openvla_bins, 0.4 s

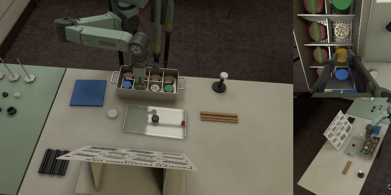R -28 -67 1094, 0 58 81, -11 81 -58, 28. Base. Camera 933, 0 -57 -82

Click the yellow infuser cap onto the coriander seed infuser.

127 111 103 128 128 128 59 128 128 128
